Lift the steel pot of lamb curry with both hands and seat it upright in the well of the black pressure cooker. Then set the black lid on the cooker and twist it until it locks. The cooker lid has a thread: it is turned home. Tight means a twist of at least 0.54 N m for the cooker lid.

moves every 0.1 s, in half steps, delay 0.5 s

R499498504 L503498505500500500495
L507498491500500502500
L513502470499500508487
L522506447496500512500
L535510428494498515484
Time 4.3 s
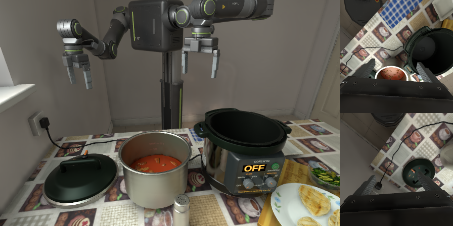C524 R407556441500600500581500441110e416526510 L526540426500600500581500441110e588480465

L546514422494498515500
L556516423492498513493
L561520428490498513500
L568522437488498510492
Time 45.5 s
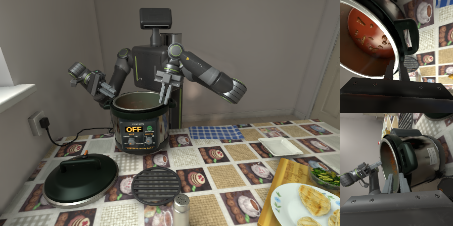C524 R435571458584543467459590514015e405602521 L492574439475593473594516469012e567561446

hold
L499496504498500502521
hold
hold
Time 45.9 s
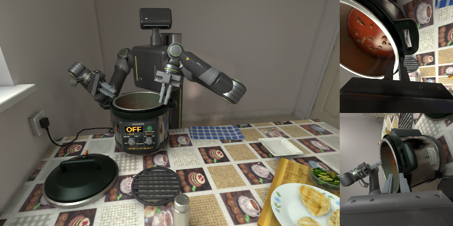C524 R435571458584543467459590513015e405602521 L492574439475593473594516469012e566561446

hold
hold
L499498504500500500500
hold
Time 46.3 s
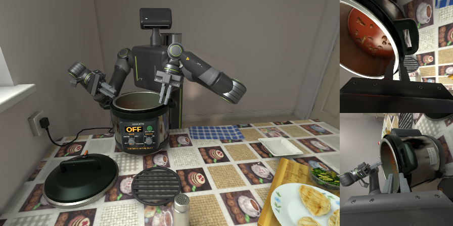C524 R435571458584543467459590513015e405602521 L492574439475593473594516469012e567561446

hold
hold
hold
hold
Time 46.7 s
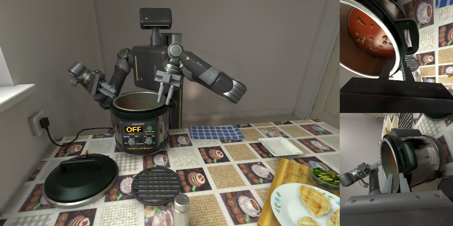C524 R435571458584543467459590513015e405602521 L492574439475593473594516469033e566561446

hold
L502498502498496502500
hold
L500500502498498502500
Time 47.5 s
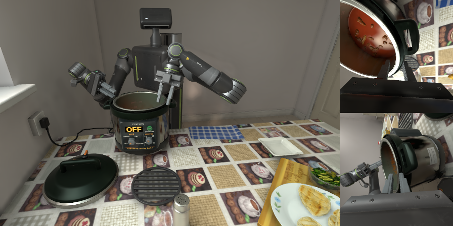C524 R435571458584543467459590513015e405602521 L492574439475593472594516471033e567561447

R499482504e498482500 L500484502e496492499
R499470504e500470500 L499470504e496478499
R499462504e500460500 L499460504e496468499
R499454504e498454498 L501452504e496464497
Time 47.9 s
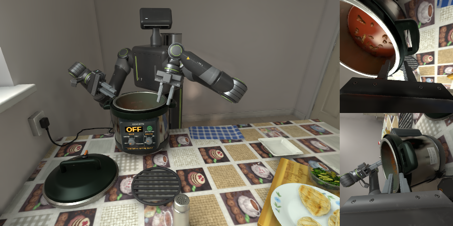C524 R435571458584543467459590513015e405602521 L492574439475592471594517471033e568561447

R499448504e495452495 L501448504e493460495
R499454504e497456495 L500454502e494466497
R500460502e498458498 L500458502e496468497
R500460502e498458498 L499458504e496468499
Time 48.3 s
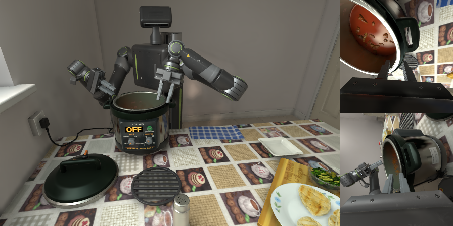C524 R435566458584543467459590513015e405596521 L492569438475592471594517471033e567555447

R499460504e500460500 L501460504e498468500
R499460504e498460500 L501460504e498468500
R499462504e498460500 L499462504e496470499
R499460504e498458500 L500460502e496470499
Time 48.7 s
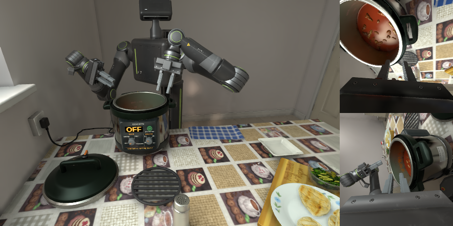C524 R435555458584543467459590514015e404587520 L492559438475592471594517471033e567545446

R499458504e498458498 L500458502e496466499
R500460502e500460500 L501460504e498468500
R500462502e500460500 L501462504e498470500
R499460504e498458498 L499458504e496468499
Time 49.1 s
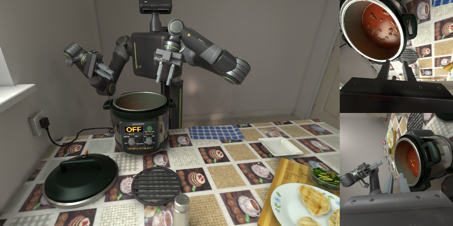C524 R435547458584543467459590513015e404578520 L492550439475592471594517471033e567537446

R499458504e498458498 L499458504e496468497
R499460504e498460498 L499460504e496470499
R499462504e500462500 L502462502e496470499
R499462504e500460500 L502462502e496470499
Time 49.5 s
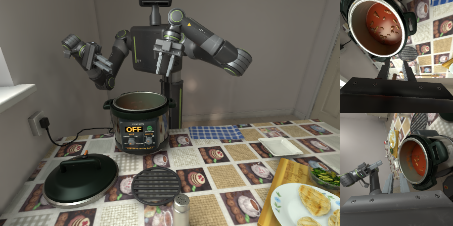C524 R435538458584543467459590513015e404569520 L492541439475592471594517471033e567528446

R499466504e502462502 L499466504e498472502
R499476504e506470503 L499476504e500480502
L501488504
hold
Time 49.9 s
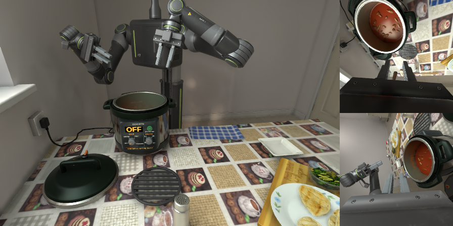C524 R435529458584543467459590513015e404560520 L492533439475592471594517471033e567519446

hold
hold
hold
R501496504 L500520502499506496503
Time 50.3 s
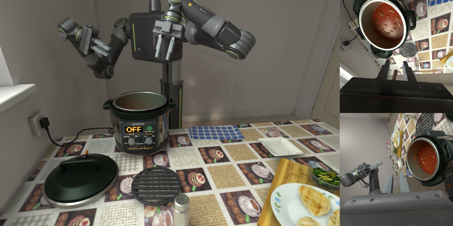C524 R435523458584543467459590513015e405555521 L492527438475592471594517471033e568513447

L502546500499512494508
L502568498497518491500
L503584496496524487514
L503592496496526487500
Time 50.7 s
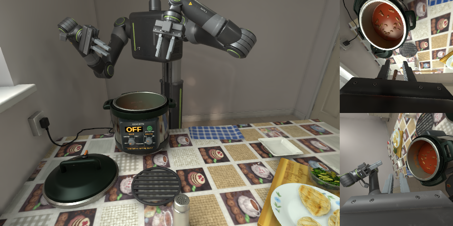C524 R435524458584543467459590514015e405555521 L492527438475592471594517471033e568513447

L503594496496524487503
L503592496496520489500
L499588494495516491500
L495582491497510493500
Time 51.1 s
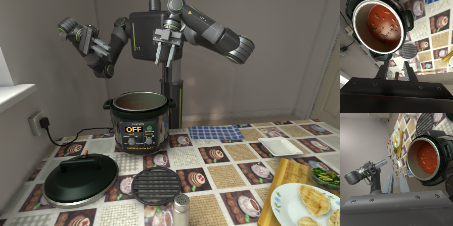C524 R435523458584543467459590513015e405555521 L493539438477593472591511460046e567528450

L492576489
L490562488
L491550491
L491542491
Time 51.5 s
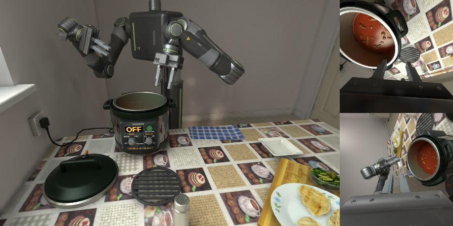C524 R435523458584543467459590513015e405555521 L493560436480594474583502445050e563551461

L491538491
L491536493
L493532493
L496518497
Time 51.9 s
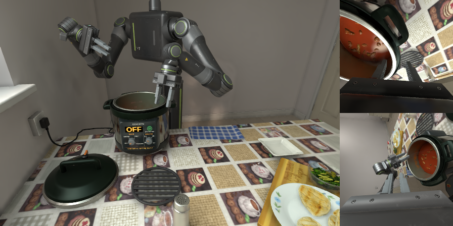C524 R435523458584543467459590513015e405555521 L491577433481595474582500442050e557565472

hold
hold
R499498504 L500496502500502500460
L500496502500502500460
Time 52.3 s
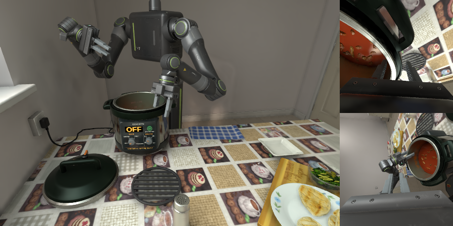C524 R435523458584543467459590513015e405555521 L489586430481595474582500442050e553571478

L499498504500500500460
L499498504
L500498502500500500460
L500498502500500500467
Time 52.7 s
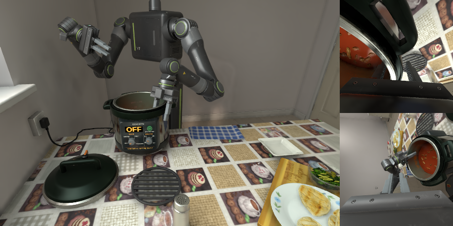C524 R435523458584543467459590513015e405555521 L489588430481595474582500442050e553571478

hold
hold
hold
hold
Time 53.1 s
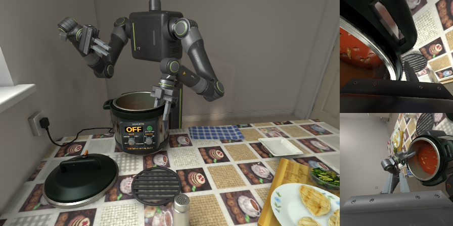C524 R435523458584543467459590513015e405555521 L489588430481595474581500442026e553571478

hold
hold
hold
hold
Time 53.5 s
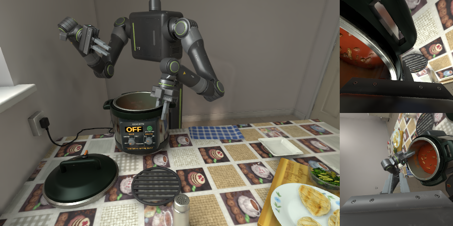C524 R435523458584543467459590513015e405555521 L489588430481595474581500441023e553571478

hold
hold
hold
hold
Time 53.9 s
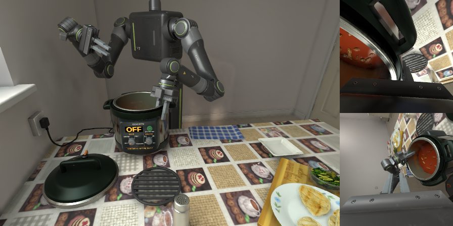C524 R435523458584543467459590513015e405555521 L489588430481595474581500441023e553571478

hold
hold
hold
hold
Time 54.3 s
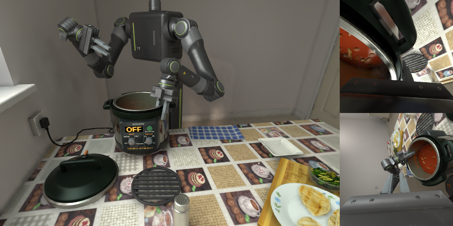C524 R435523458584543467459590513015e405555521 L489588430481595474581500441023e553571478

hold
hold
hold
hold
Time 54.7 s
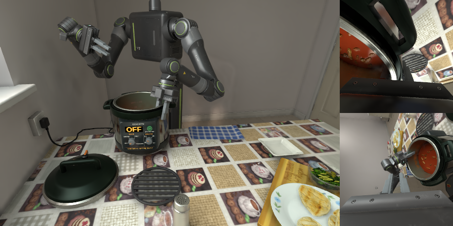C524 R435523458584543467459590513015e405555521 L489588430481595474581500441023e553571478

hold
hold
hold
hold
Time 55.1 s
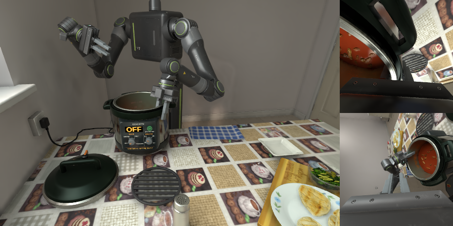C524 R435523458584543467459590513015e405555521 L489588430481595474581500441023e553571478

hold
hold
hold
hold
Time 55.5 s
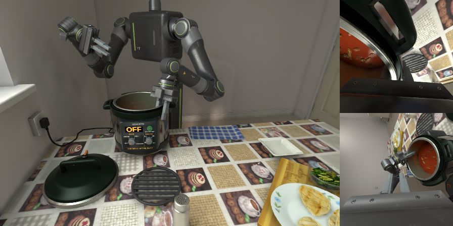C524 R435523458584543467459590513015e405555521 L489588430481595474581500441023e553571478

hold
hold
hold
hold
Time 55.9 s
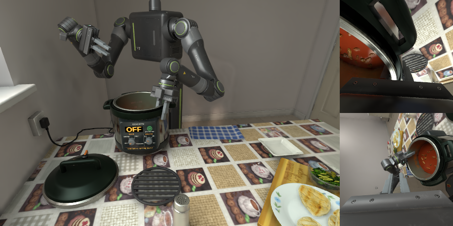C524 R435523458584543467459590513015e405555521 L489588430481595474581500441023e553571478

hold
hold
hold
hold
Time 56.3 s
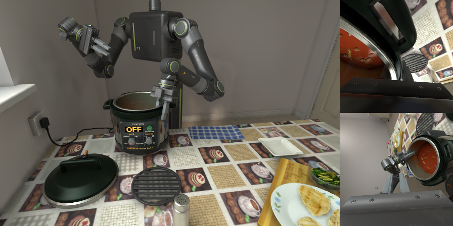C524 R435523458584543467459590513015e405555521 L489588430481595474581500441023e553571478

hold
hold
hold
hold
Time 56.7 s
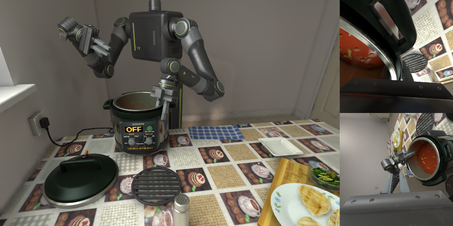C524 R435523458584543467459590513015e405555521 L489588430481595474581500441023e553571478

hold
hold
hold
hold
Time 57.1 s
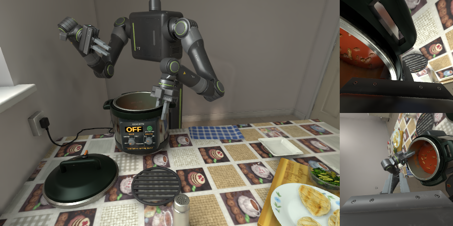C524 R435523458584543467459590513015e405555521 L489588430481595474581500441023e553571478

hold
hold
hold
hold
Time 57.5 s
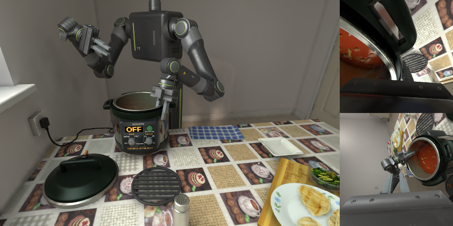C524 R435523458584543467459590513015e405555521 L489588430481595474581500441023e553571478

hold
hold
hold
hold
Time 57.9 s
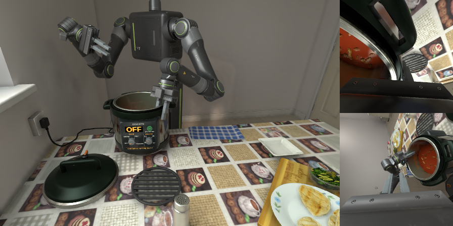C524 R435523458584543467459590513015e405555521 L489588430481595474581500441023e553571478

L512496498
L527496494
L550496489
L569496484498496500500
L580496482498496500500
L578496481498496500500
L572496480498496502500
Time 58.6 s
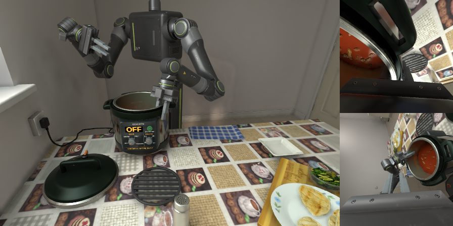C524 R434523458584543467459590514015e405555521 L490588430481595474581500441023e556570478

R495500503 L566496479498494500500
L566496479498494500500
L568496478
R504498503 L571496474498496500500
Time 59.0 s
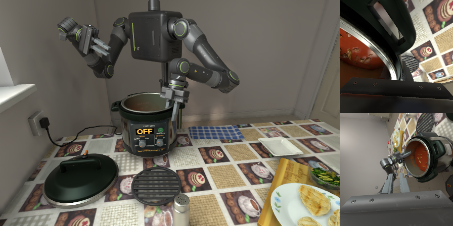C524 R436523458584543468459590513015e406555521 L504587426482595474583500445023e574555477

L571496472
L571496470498496500500
L567498470498496500500
L566496467498494500500
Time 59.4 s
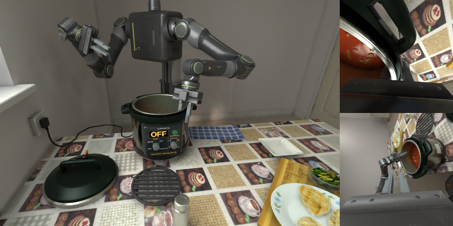C524 R435523458584543467459590513015e405555521 L516587422483595473585500447023e587537477

L566498465
L568498464
L568498464498494498500
L566498461
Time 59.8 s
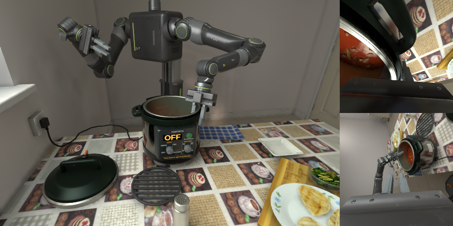C524 R435523458584543467459590513015e405555521 L529587416483595473586500449023e594520476

L564498461
L565498459498496498500
L565498459
L562498461499496496500
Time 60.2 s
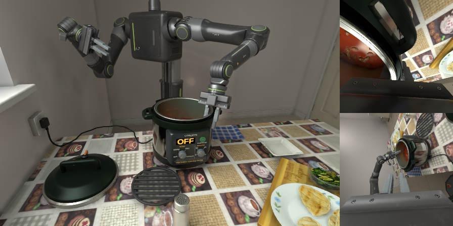C524 R435523458584543467459590513015e405555521 L540587409483595473586501449024e595508476

L562498461499496496500
L562498461
L563498459498498498500
L561498459
